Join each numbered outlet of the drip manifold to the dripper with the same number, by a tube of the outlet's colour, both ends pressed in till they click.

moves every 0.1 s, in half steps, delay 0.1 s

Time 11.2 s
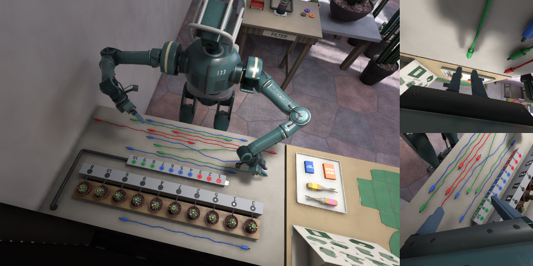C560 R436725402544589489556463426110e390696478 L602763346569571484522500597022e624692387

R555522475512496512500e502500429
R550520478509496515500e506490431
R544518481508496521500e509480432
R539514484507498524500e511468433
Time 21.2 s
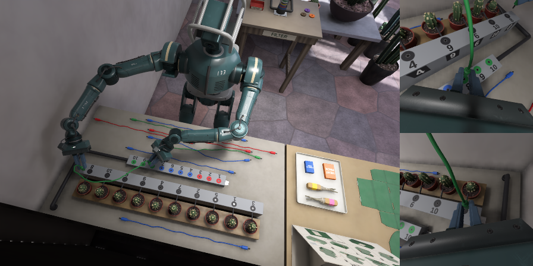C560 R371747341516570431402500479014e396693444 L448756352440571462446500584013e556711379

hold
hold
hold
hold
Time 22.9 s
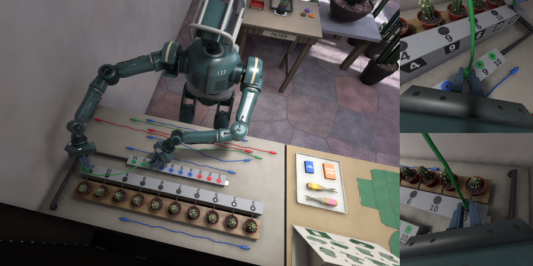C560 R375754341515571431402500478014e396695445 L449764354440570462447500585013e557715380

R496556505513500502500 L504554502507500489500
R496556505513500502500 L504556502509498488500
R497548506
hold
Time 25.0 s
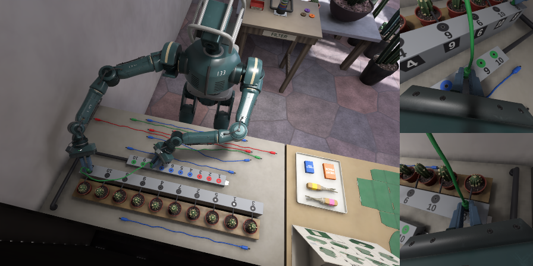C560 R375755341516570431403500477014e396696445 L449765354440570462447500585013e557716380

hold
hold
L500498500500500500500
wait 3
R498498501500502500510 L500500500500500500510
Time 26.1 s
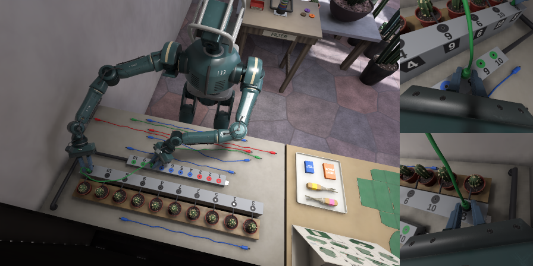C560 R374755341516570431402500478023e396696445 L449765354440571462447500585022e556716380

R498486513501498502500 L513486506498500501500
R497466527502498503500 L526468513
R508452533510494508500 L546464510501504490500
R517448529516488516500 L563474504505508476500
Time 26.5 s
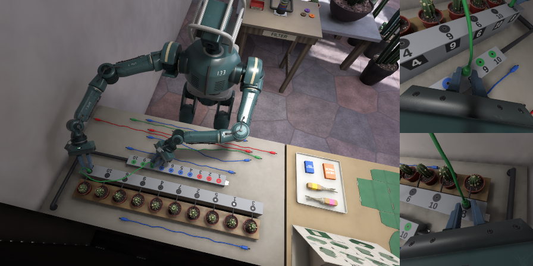C560 R374751344515571431403499477023e395694449 L452762355440570462447500585022e560715379

R524448525522482522500 L573480498505512469500
R525450527526482524500 L578484498506514466500
R528454528526482524500 L580484497506514466500
R531458528526482524500 L581484496505514465500
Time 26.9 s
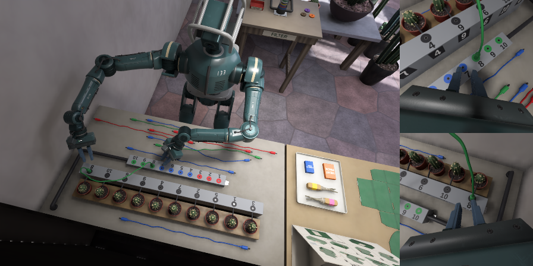C560 R378740350511582444407489466023e394685452 L467757355452582469454507589022e568706375

R535470532526482524500 L581484496506514464500
R540482537526482524500 L581484496506514464500
R546492538526482524500 L581484496506514466500
R549498540526482524500 L583484495506512466500
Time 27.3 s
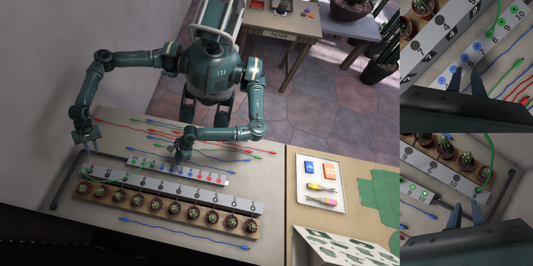C560 R386733357501592461415480451023e394678453 L484753355472593476466514593022e575698373

R551502542526482524500e506474499 L583482495506512464500
R551504542526482524500 L580480494506514464500
R549504540526482524500 L580484494505514465500
R547506540526482524500e507494484 L582488493505512465500
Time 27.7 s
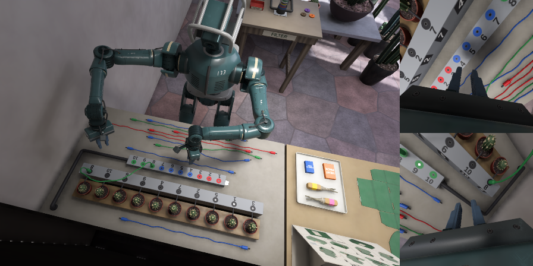C560 R396733366488597478427476436023e396673453 L502749354494598482480516597022e580691373

R542512536526482524500e507500480 L580494494505512465500e514474501
R535522532525482522500 L578500494506512466500
R530532527525482522500 L576508495506514466500
R526540524526482524500 L576518495505514465500
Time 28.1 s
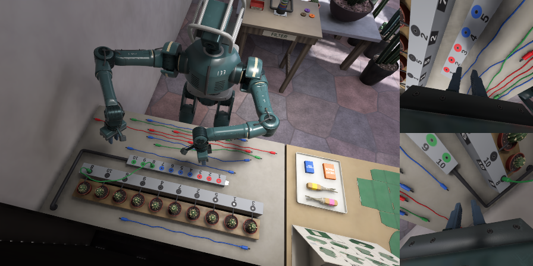C560 R406737375470595494443477421023e398672447 L521747353520597486495516599022e584686373

R521548520526480524500e516514456 L575526493505512465500
R515554517526482524500e516522453 L573532494505512465500
R511558514526482524500 L571536495505514465500e500498500
R513558513526482524500 L570538493506514466500e496490500
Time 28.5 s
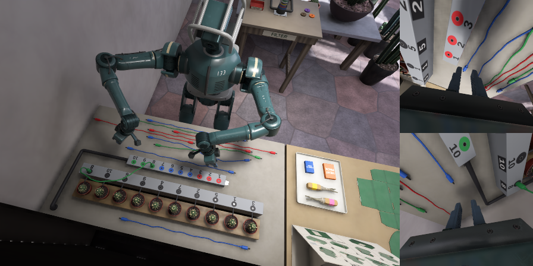C560 R410746379455589505457483411023e401674440 L535752352541590487506512599022e585687373

R513558513526482524500 L570536493506512466500e496494500
R511558514523482523500 L570536493506512466500
R511550510521484520500 L561532494505512469500
R510542508517486518500 L548526495504510475500
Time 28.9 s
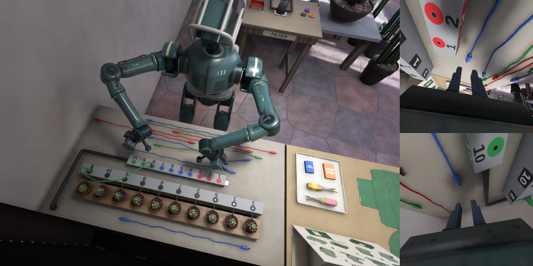C560 R412758382438577513472494404023e408678428 L551760350561578485518504598022e585686373

R506524506512492512500 L528514497502506485500
hold
R500500500
R500500500 L500500500
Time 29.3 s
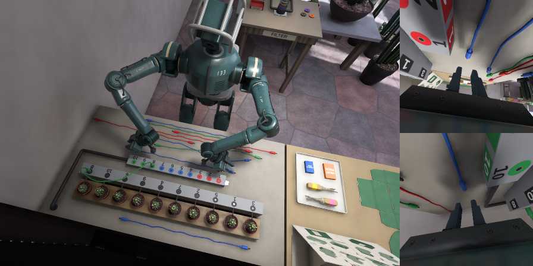C560 R414764384430570515479500402023e412681422 L558764350569570484524499597022e584688373

R500502500 L500502500
R500520500e499516498 L502518499501498506500
R501540497499502498500e498536497 L502540496500498512500
R501550497e498546497 L502550496501498509500
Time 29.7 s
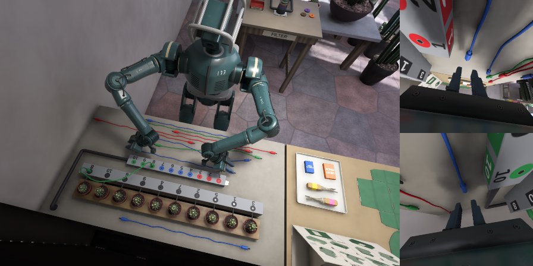C560 R414767384431571515479500402023e412683422 L558766350567573485523500597022e585689373

R499546498e503536494 L500548500
R500536500e507522491 L498536501
R500524500 L500524500
R500514500 L502512499
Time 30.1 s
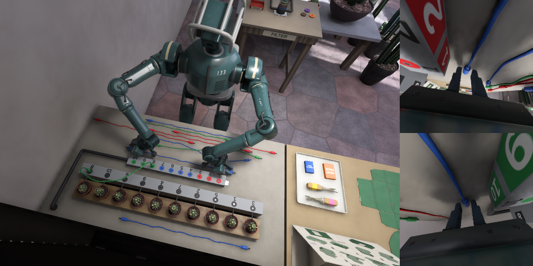C560 R414776383431571516478500403023e412690420 L558775349565574485522500597022e585694373

L500506500
hold
hold
R502504499499500498478 L500502500501500502478
hold
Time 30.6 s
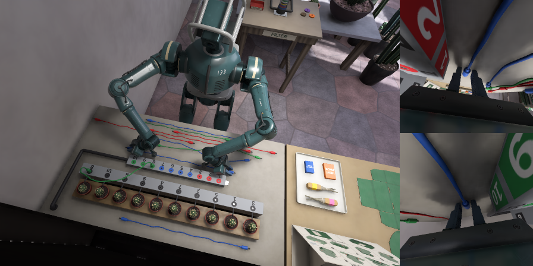C560 R414776383431571516478500403023e413691420 L558776349565574485522500598022e584695373

R500504496497498499500
hold
R500494496498500497500 L499494498499500503500
R502474496493502488500 L495472499498498513500
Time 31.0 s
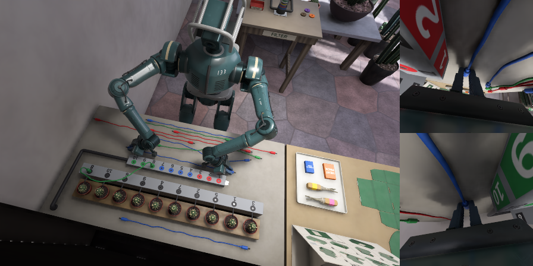C560 R414776384431571516478500402014e413691420 L558776350565575485522500598013e585695373

R506454494488504479500 L492450498500496523500
R507446491485508471500 L488444495502494531500
R505448485485510467500 L484448489503492536500
R504456479484508465500 L482454485502492538500
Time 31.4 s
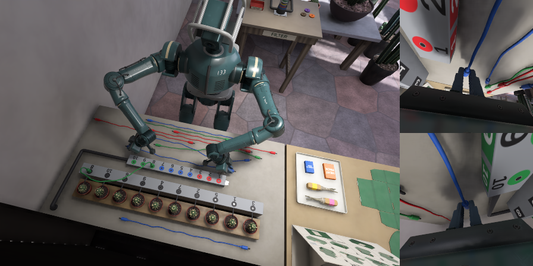C560 R415768382442581512474496403014e407686427 L557768349553584487519503598013e593689374

R504460479482508466500 L480458486502492538500
R506460478482508466500 L480460486502492538500
R505460476482508466500 L479460484501494537500
R504460475482510466500 L481460483501494537500
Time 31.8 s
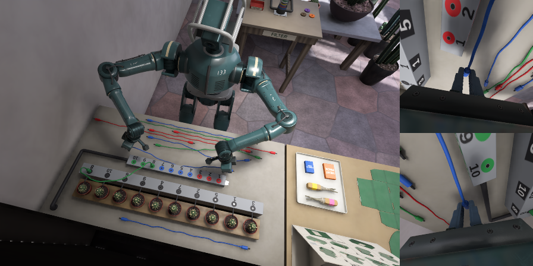C560 R416758377468595503466492406014e399682439 L552757346525596491511507599013e607685378

R506460478482510466500 L479460484502492538500
R507460480482508466500 L478460483502492538500
R509462483482508466500 L475460482502492538500
R512464488482508466500 L472464480502494538500
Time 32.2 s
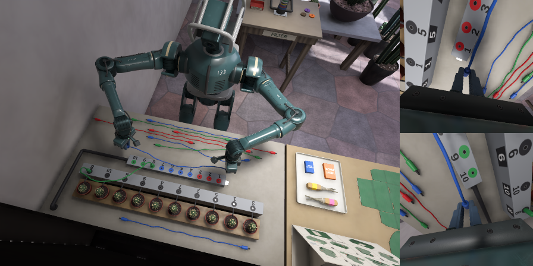C560 R417750373489599494458490410014e396682445 L548750342501600492504508600013e614685381

R517466493482508466500 L471466478501494537500
R520468498482508466500 L467468475501492537500
R522470501482508466500 L462468476502492538500
R524470505482508466500 L461470474502492538500
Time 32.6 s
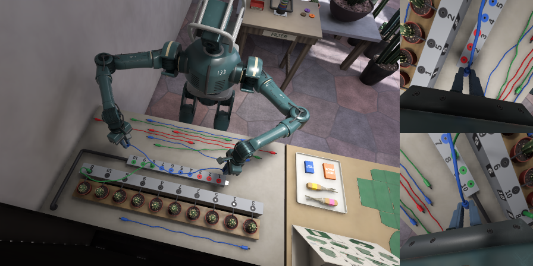C560 R420742371514597481450490414014e393684454 L541742338474596492496508600013e619687383

R526472508484508465500 L461472474500492539500
R525472511484508465500 L460472472500494539500
R530474508482510466500 L458472472501492537500
R539480503483514468500 L449478470502488534500
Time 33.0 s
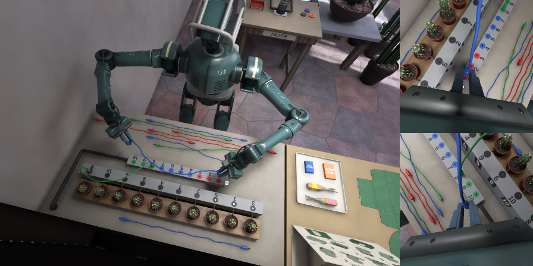C560 R425736372536588468442494419014e391687464 L533736332448585490489505599013e620691384

R550490494484520472500 L435490469499482531500
R564504483487528482500 L419508469498476524500
R575520477491534489500 L411522471498472515500e451502476
R580532471495536491500e503492466 L409530472499470510500e436498470
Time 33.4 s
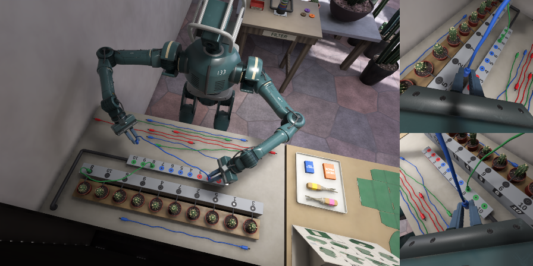C560 R438734371544575450427497431014e390690469 L517734324432571480473501596013e613695380

R578542468497536495500 L410532474499470505500
R573558466496534498500 L415532478499474503500
R564576462496528498500 L422532479499478503500
R549574450496522498500 L430528481499480503500
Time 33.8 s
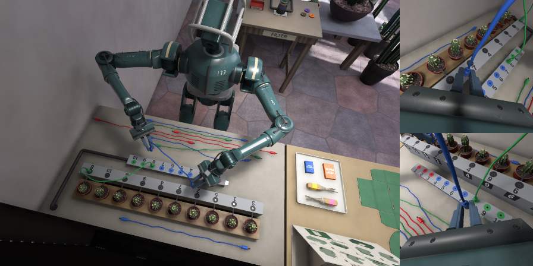C560 R453743365534572440414499449014e392688459 L501740319434568468456500590013e601695376

R535564437498518497500 L440526485499484503500
R515536431499514498500 L453518488498490501500
R500512437 L470514492
R495500464498504501500 L486506496
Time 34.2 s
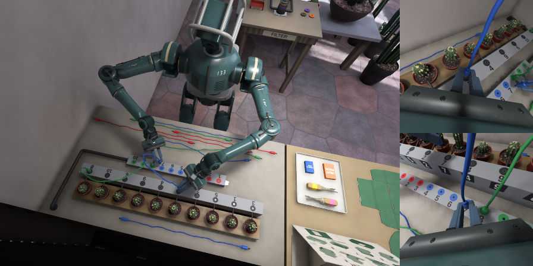C560 R461756351527571435408500461014e399695439 L487746315437567460446500584013e586697373

R496500489
hold
hold
hold
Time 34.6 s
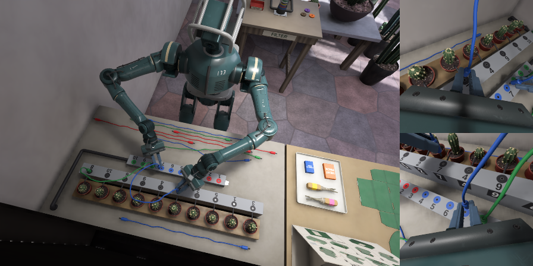C560 R461756349527570434407499462014e399695439 L486746315437567460446500584013e585698373

hold
hold
hold
hold
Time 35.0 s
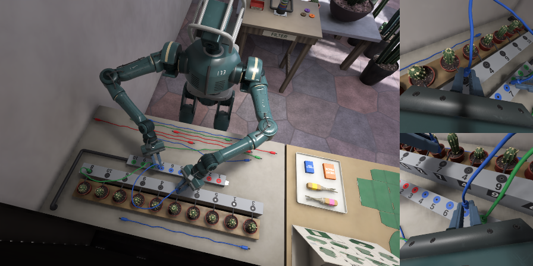C560 R461756349527570434407499462014e399695439 L486746315437567460446500584013e585697373

hold
hold
hold
hold
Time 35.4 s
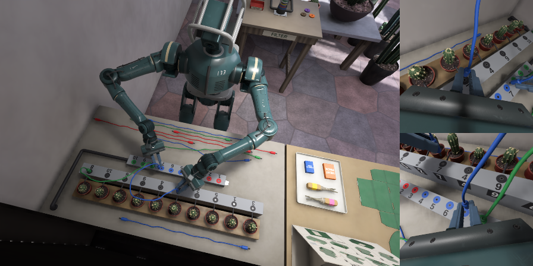C560 R461756349526570434407499462014e399695439 L486746315437567460446500584013e585697373

R511506510 L502508508499498503500
R517512518 L506516515
R514514515e500504500 L506520510499500503500
R503516505 L502518503
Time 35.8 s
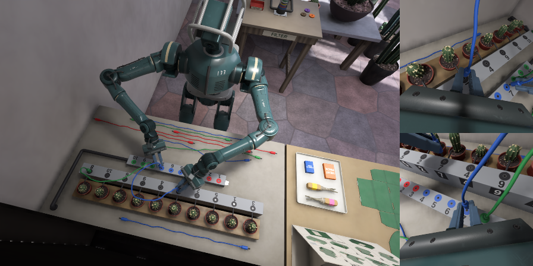C560 R463757351527570434407499462014e399696439 L486748317437566459446500584013e587698373

R502518499 L500520500
R500522500502500499500 L500522500
R500528500503500501500 L500530500501500497500
R498538501504500502500 L501540502501500495500
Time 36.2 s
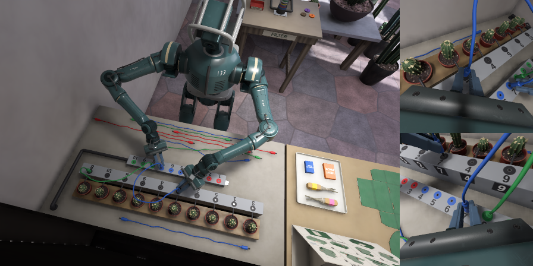C560 R463762351527571435407500462014e400698438 L487752317436565459446500584013e587701374

R499548503508500502500 L504556502507500491500e484512500
R498554504514500504500 L504564502508500490500
R498554504 L504564502509500488500
hold
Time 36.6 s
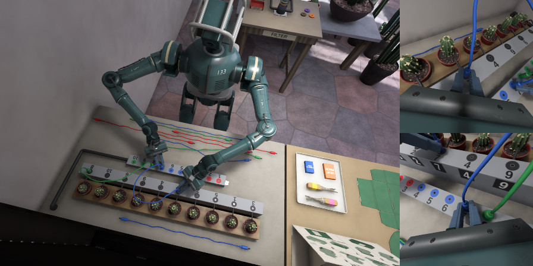C560 R463765351526571435408499462014e400699437 L486755317436565459446500584013e585702374

hold
hold
R498530504507500500500 L504536502505500492500
R499514503502500499500 L503518501503500498500
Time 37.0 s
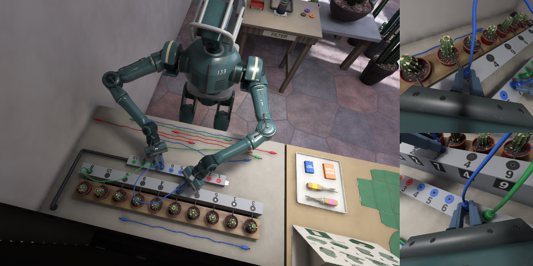C560 R463765351526571435408499462014e400699437 L486755317436565459446500584013e585702374

R498504501502500499500 L501506502502500499500
R500498500502500499500 L500498500
hold
R500496500 L500496500500500500500
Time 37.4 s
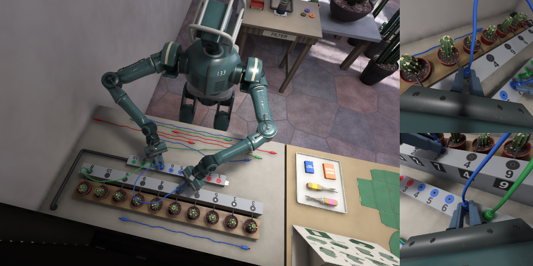C560 R463765351527571434408500462014e400700438 L486755317436566459446500584013e587702374

Re501490497
hold
hold
R500498500500500500500
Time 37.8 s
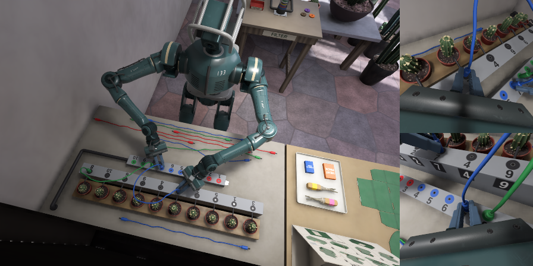C560 R463765351527571435408500462014e400699438 L486755317437566459446500584013e586701374

hold
hold
hold
R501500502500500500517 L500496500500500500517
hold
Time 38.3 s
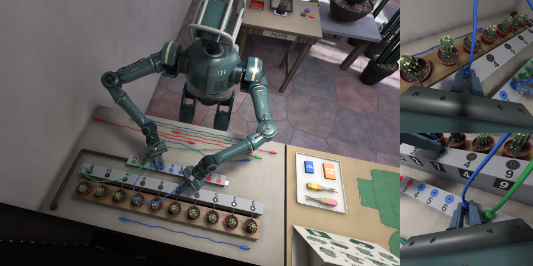C560 R463765351527571435408500462014e400699438 L486755317437566459446500584013e586701374

L503502501
R498502501 L503506501
L503502501
R498496504498500501500 L512488509
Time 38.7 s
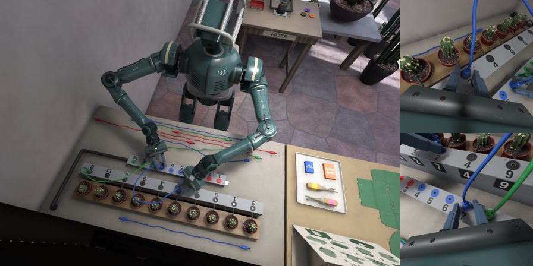C560 R463764351527571435408500462031e400699438 L487754317436566459446500584030e586701374

R496488509 L525472515500498500500
R496482514 L547460521500492500500
R495480515 L568456525502486499500
R495478515 L584456527504478500500
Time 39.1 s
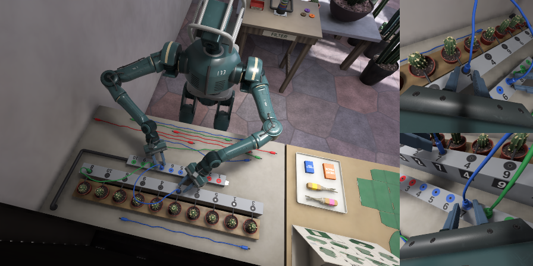C560 R462762353527571434408500462031e399698440 L492749320438566458444500583030e594698374

R498476515 L592454527504474500500
R499470514 L596454529503474498500
R500464512503500501500e498492508 L598454528503474498500e578472533
R503460510e494476506 L599456530503474498500e575472537
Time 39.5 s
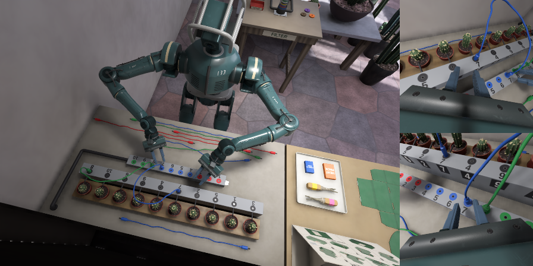C560 R462757356527571434408500462031e397696443 L511739326446567449431499572030e611694379

R503458510503500501500e496472505 L597458531503472498500e568476541
R504456511e495472508 L599458530505472497500e570478547
R504456511503500501500 L599458530505474497500
R507456512503500501500 L600458531505474497500
